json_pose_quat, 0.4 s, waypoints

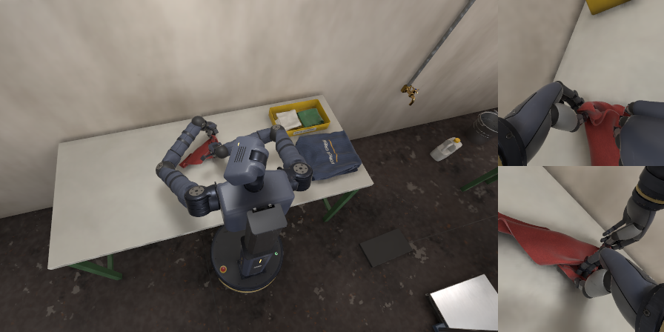R 484 98 827, 4 1 -100, 98 17 4, 3, tips 16 41 122, 21 59 125, 4 60 124, -13 56 122, -28 57 109. L 602 84 859, -10 9 -99, -71 70 13, 2, tips 17 -40 123, 21 -59 126, 4 -56 124, -12 -53 121, -27 -55 109. Base. Camera -368 184 2170, 47 -18 -87, -28 -96 5
{"right": {"position": [0.484, 0.098, 0.827], "rotation": [0.013, 0.643, 0.766, 0.018], "gripper": 0.003, "thumb": [0.016, 0.041, 0.122], "index": [0.021, 0.059, 0.125], "middle": [0.004, 0.060, 0.124], "ring": [-0.013, 0.056, 0.122], "little": [-0.028, 0.057, 0.109]}, "left": {"position": [0.602, 0.084, 0.859], "rotation": [0.027, 0.385, -0.920, -0.062], "gripper": 0.002, "thumb": [0.017, -0.040, 0.123], "index": [0.021, -0.059, 0.126], "middle": [0.004, -0.056, 0.124], "ring": [-0.012, -0.053, 0.121], "little": [-0.027, -0.055, 0.109]}, "base": [0.000, 0.000, 0.000]}

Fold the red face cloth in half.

{"right": {"position": [0.483, 0.098, 0.832], "rotation": [0.009, 0.643, 0.766, 0.015], "gripper": 0.000, "thumb": [0.017, 0.052, 0.118], "index": [0.021, 0.051, 0.122], "middle": [0.004, 0.057, 0.123]}, "left": {"gripper": 0.000, "thumb": [0.017, -0.052, 0.118], "index": [0.021, -0.049, 0.122], "middle": [0.004, -0.055, 0.123]}}
